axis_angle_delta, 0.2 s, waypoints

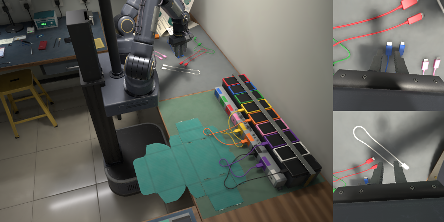R 348 91 132, 0 0 -100, -97 -26 0, 23. L 427 251 42, 0 -1 -100, -99 -17 0, 26. Base. Camera -86 -1170 998, 19 68 -71, 96 -28 -2

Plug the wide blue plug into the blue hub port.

right position: 0.0 0.0 0.0
left position: -0.1 0.3 -2.4; rotation: 0.36 -0.28 0.89 0.9
base: 0.0 0.0 0.0
